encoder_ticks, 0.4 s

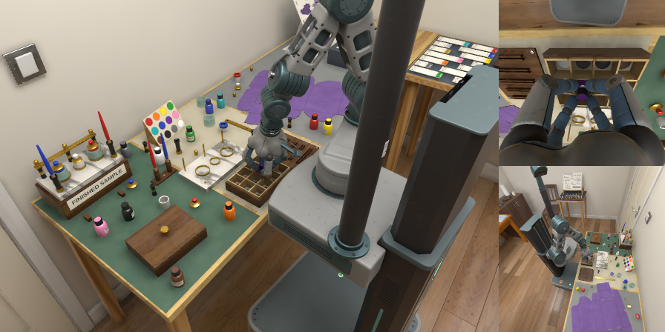R joints 74 -129 15 142 12 18 2, 315 20 821, 21 -5 -98, 64 76 10, 26, tips 0 -22 157, 22 0 157, 0 23 157, -23 0 157. Torso joints 569. Base. Camera -266 662 1595, 53 -53 -67, -73 -68 -3
2885,580,2217,3669,2189,2251,2070,26,0,-22,157,22,0,157,0,23,157,-23,0,157,569,0,0,2048

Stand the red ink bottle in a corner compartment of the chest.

2891,591,2094,3675,2199,2362,2027,28,0,-23,157,24,0,157,0,23,157,-23,0,158,569,0,0,2048
